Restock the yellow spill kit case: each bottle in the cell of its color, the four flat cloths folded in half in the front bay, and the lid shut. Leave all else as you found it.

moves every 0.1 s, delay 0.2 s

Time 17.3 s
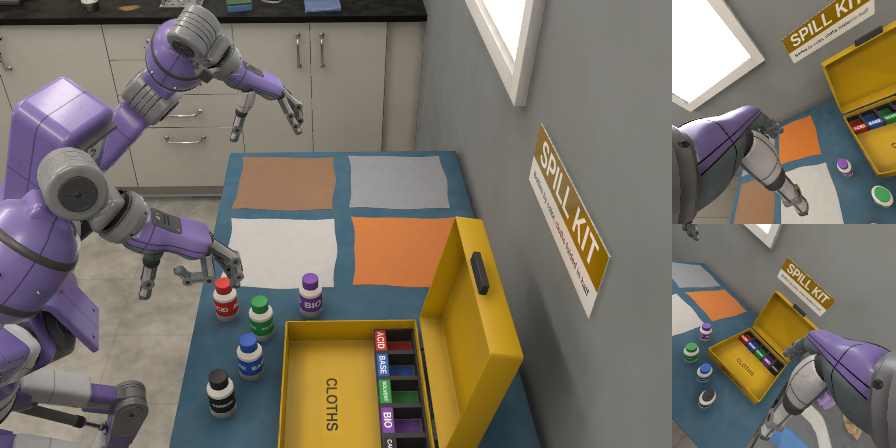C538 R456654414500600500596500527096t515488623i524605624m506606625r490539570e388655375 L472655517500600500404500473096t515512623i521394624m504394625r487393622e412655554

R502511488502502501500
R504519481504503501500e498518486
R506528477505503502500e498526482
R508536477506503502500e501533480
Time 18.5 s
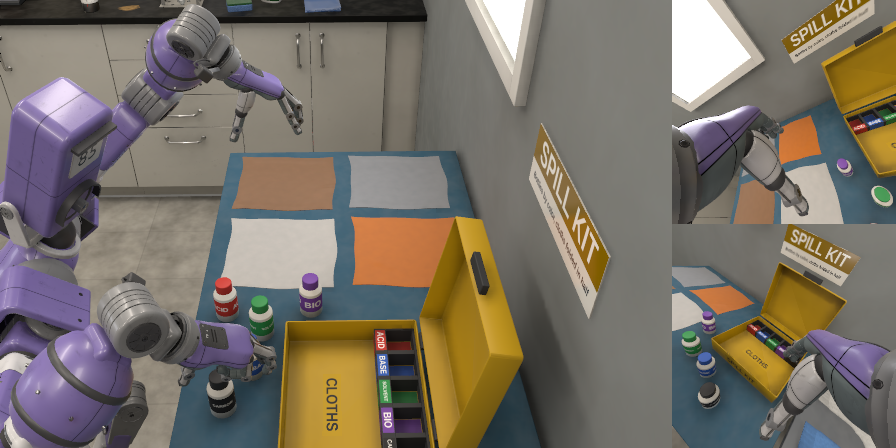C538 R466693409490598518595504532096t515488623i524605624m506606625r490540566e399691360 L472655517500600500404500473096t515512623i521394624m504394625r487393622e412655554

R502528567496481496500e547520519
R496520567495480494500e545512522
R492515562495481493500e540504524
R489511554495483493500e534499523
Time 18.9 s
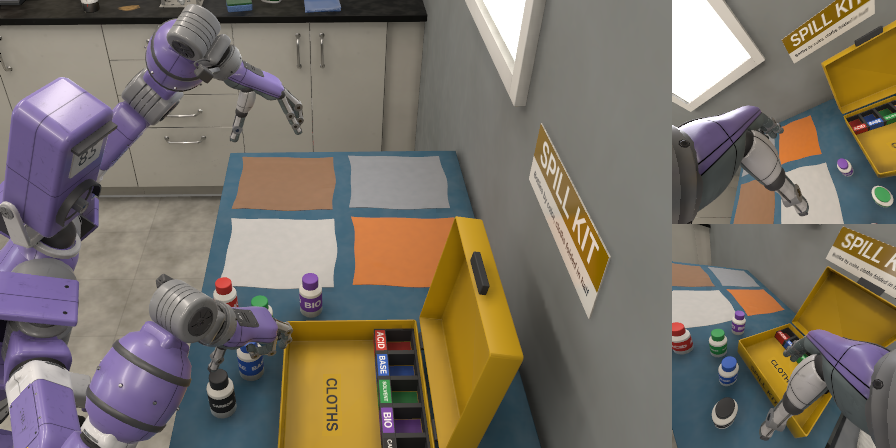C538 R469708434489599513584502554096t515488623i524605624m506606625r490540566e417703366 L472655517500600500404500473096t515512623i521394624m504394625r487393622e412655554

R488507542495486494500e526496519
R489506532496489495500e519493516
R492503522497493496500
R495502511499496498500
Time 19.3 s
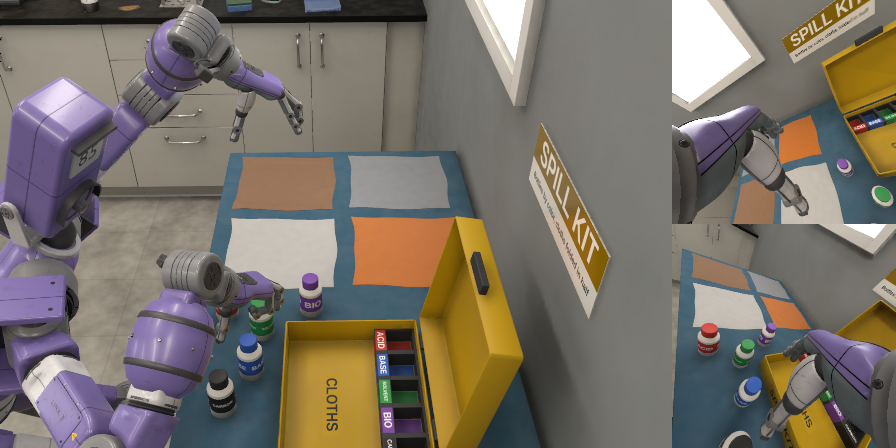C538 R465713456496600503568500573096t515488623i524605624m506606625r490540566e432704375 L472655517500600500404500473096t515512623i521394624m504394625r487393622e412656554

R498501504
R500500500500500500500
hold
hold
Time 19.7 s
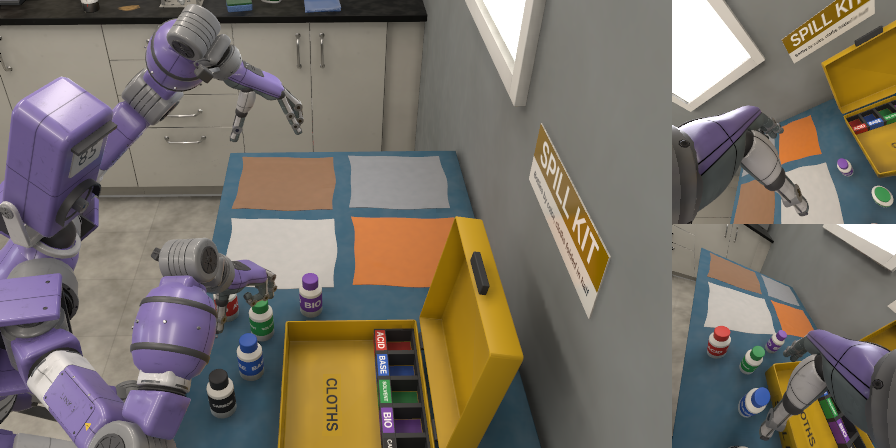C538 R463714462500600500563500578096t515488623i524605624m506606625r490540566e436702378 L472655517500600500404500473096t515512623i521394624m504394625r487393622e412655554

R500503500t500504501i500493501m500496500
R500507500t500509501i500488501m500491500
R500511500t500511501i500486501m500488500
R500514499t500513500i500488500m500488500
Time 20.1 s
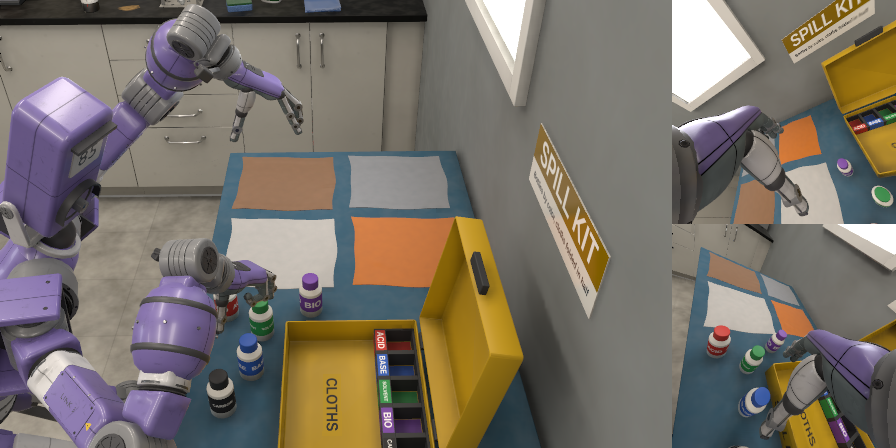C538 R463715462500600500563500578096t515490624i524601625m506604625r490540566e436702378 L472655517500600500404500473096t515512623i521394624m504394625r487393622e412655554

R500516499t500512500i500489500m500488500
R501517500t500513500i500491500m500488500
R501519500t500507500i500496500m500494500
R501519500t500505500i500497500m500495500
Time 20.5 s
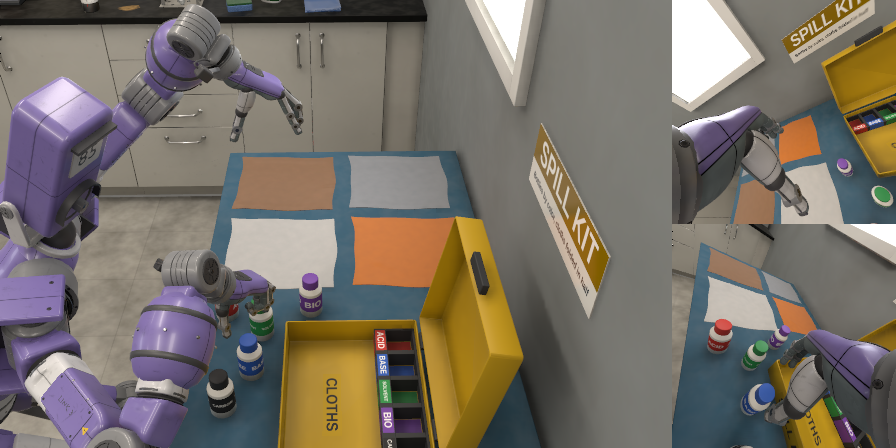C538 R463720462500600500563500578067t515505624i524585626m506589625r490540566e434704377 L472655517500600500404500473096t515512623i521394624m504394625r487393622e412655554

R500519500t500504500i500498500
R500519500t501516499i500492499m500493499r500500498
R500517500t500503500i500498500m500498500r500500499
R501514500t500497500i500501500r501500500
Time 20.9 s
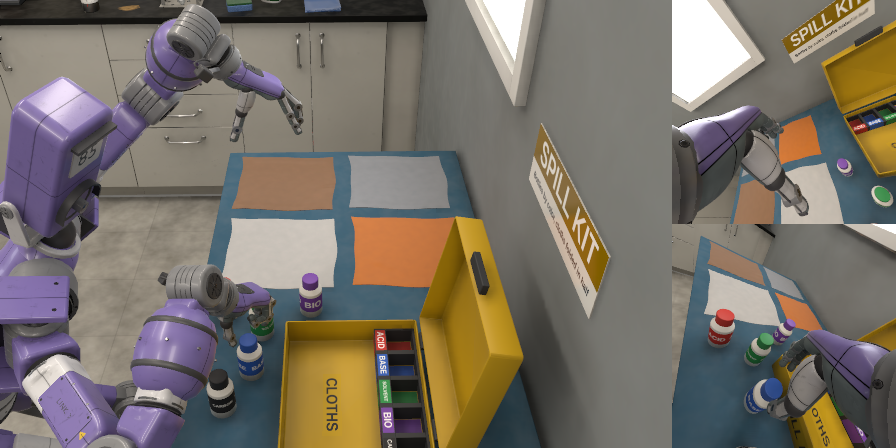C538 R463728462500600500563500578055t515512624i524581626m506583625r490540566e432707375 L472655517500600500404500473096t515512623i521394624m504394625r487393622e412655554

R500512500r500500501
R500509500
R500505500i500501500
hold
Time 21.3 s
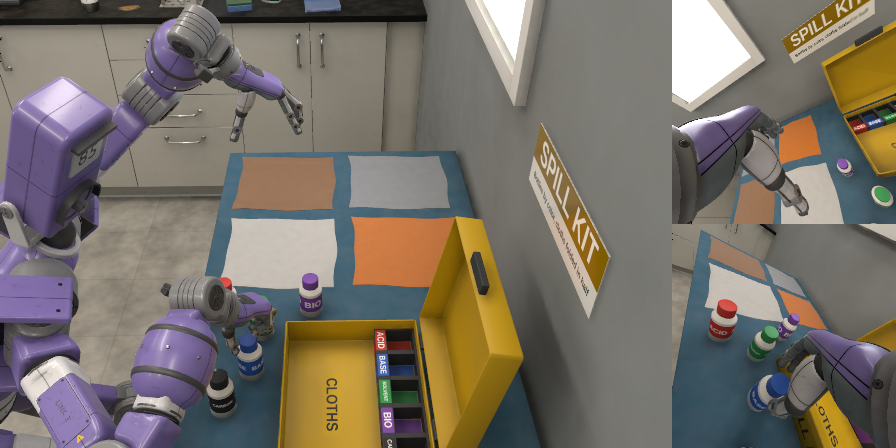C538 R464734462500600500563500578053t515513624i524580625m506581625r490540566e430708374 L472655517500600500404500473096t515512623i521394624m504394625r487393622e412655554

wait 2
Rt500506500i500495500m500495500
hold
Ri500495500m500495500
Rt500504500i500495500m500495500
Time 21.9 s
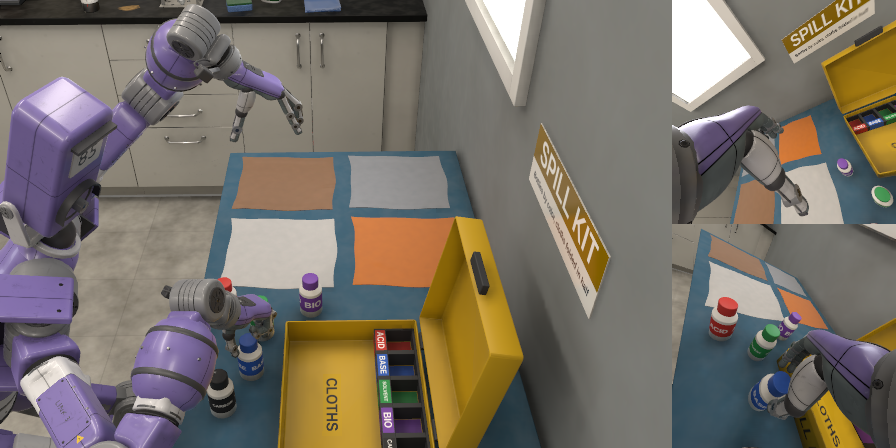C538 R464735462500600500563500578050t515514624i524579625m506579625r490540566e430709373 L472655517500600500404500473096t515512623i521394624m504394625r487393622e412655554

Rt500504500i500495500m500495500
Ri500495500m500495500
Rt500504500i500495500m500495500
Rt500504500i500495500m500495500
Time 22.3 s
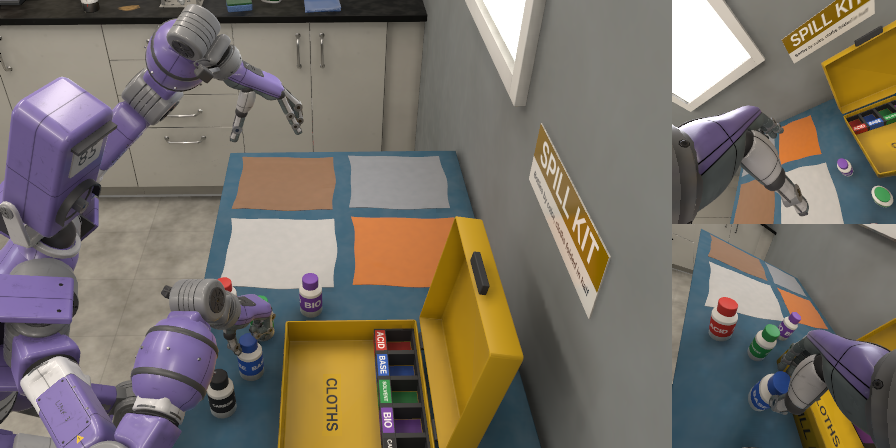C538 R464735462500600500563500578038t515520624i524572625m506572625r490540566e430709373 L472655517500600500404500473096t515512623i521394624m504394625r487393622e412655554

Rt500504500i500495500m500495500
Rt499504500i500495500m500495500
Rt499499500i500499500m500495500
Rt500508499i500496499m500497499r500500499
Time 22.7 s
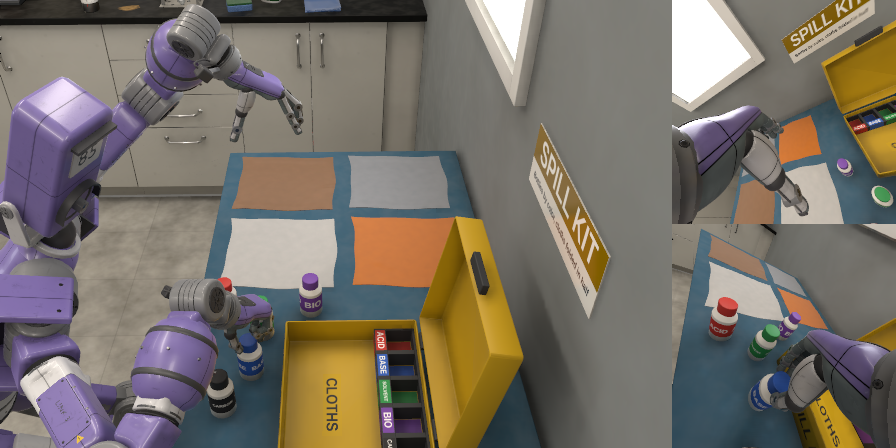C538 R464735462500600500563500578030t516523625i524567626m506567626r490540566e430709373 L472655517500600500404500473096t515512623i521394624m504394625r487393622e412655554

Rt501517496i499493498m500494497r500500497
Rt502521494i499492497m500494496
Rt502516496i499494498m500494497r500500497
Rt502516496i499491498m500492497r500500497
Rm500491497
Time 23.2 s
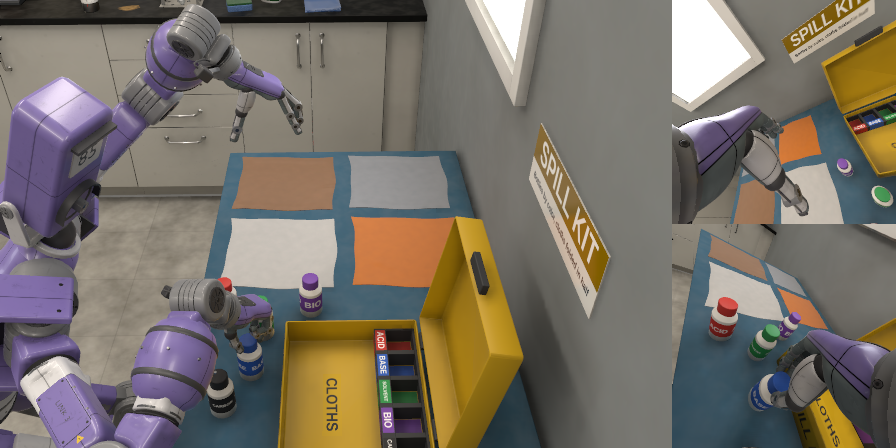C538 R464735462500600500563500578026t515525624i524566625m506566625r490540564e430709373 L472655517500600500404500473096t515512623i521394624m504394625r487393622e412655554

Rt501516496r500500497
Ri498490497r500501497
Rt502517495
Rt502518495i498490497m500491497r500501497
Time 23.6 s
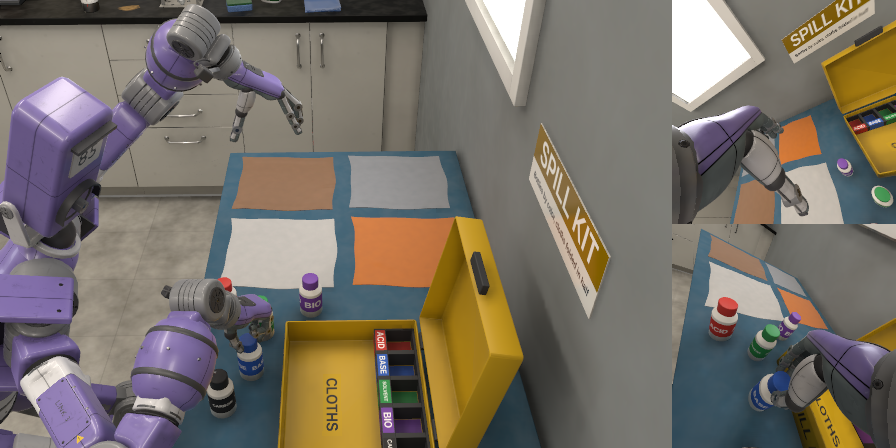C538 R464735462500600500563500578026t515525624i524566626m506566625r490540560e430709373 L472655517500600500404500473096t515512623i521394624m504394625r487393622e412655554

R500496500t502519495r500501498
R500489500
R500479500t502520495i499490497m499491497r500501499
R499471500m499490497r500501499e507488505
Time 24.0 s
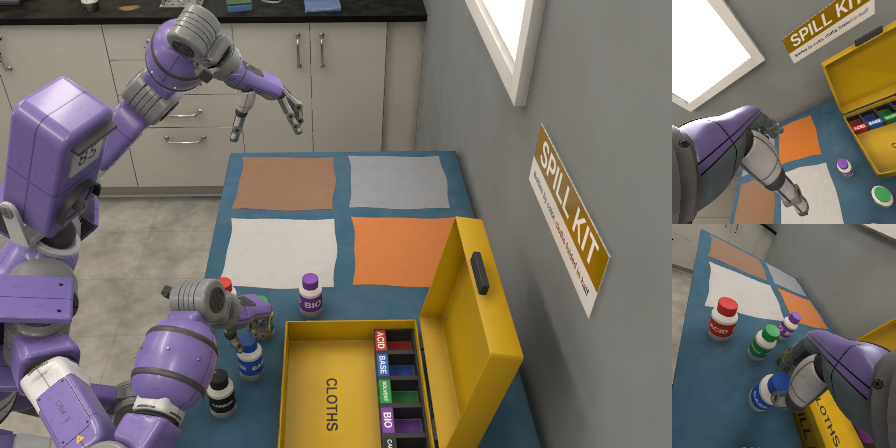C538 R464734462500600500563500578026t515525624i524566625m506565625r490542557e430709374 L472655517500600500404500473096t515512623i521394624m504394625r487393622e412655554

R501463500t503521494i498489497m499490496e510487507
R503461500t503522494i498488497
R509464500500502500500m500490496
R518473499500505500500
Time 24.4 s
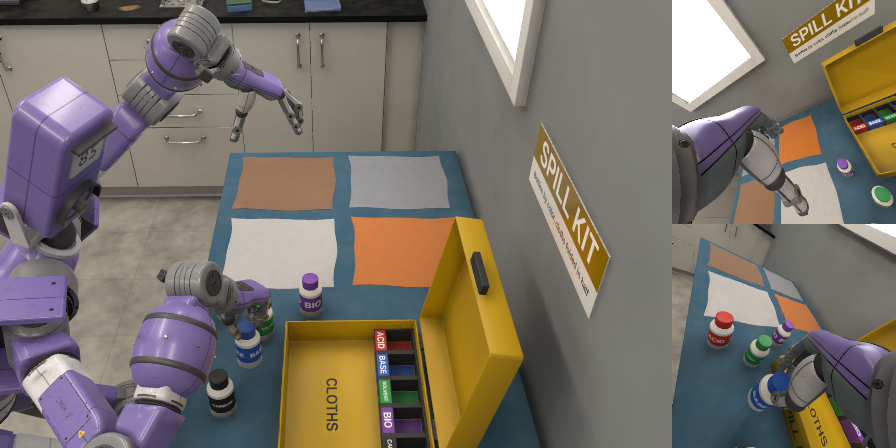C538 R464723461500600500563500578025t515525624i524565625m506565625r490543556e433705376 L472655517500600500404500473096t515512623i521394624m504394625r487393622e412656554

R529483498500507500500
R538493498500509500500
R544498498500511500500
R546500498500511499500
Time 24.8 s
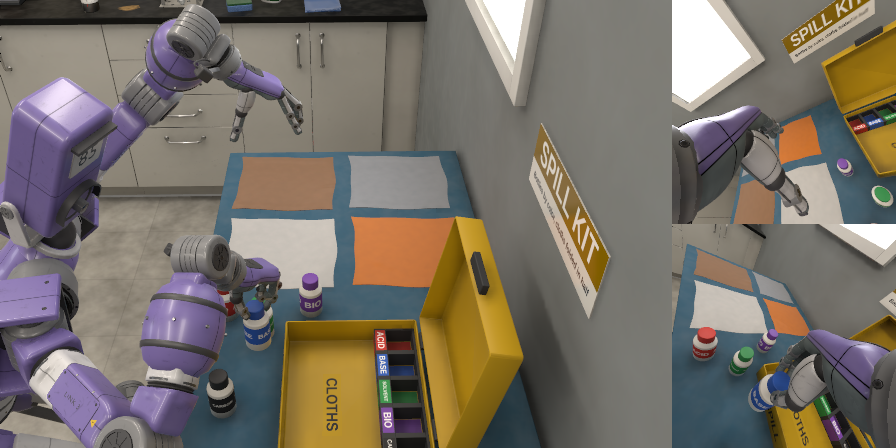C538 R470712461500600500567500574025t516525624i524565626m506565625r490543556e438702381 L472655517500600500404500473096t515512623i521394624m504394625r487393622e412655554

R546500498500511499500
R546500498500511499500e511497514
R546500498500511499500
R545500498500511499500
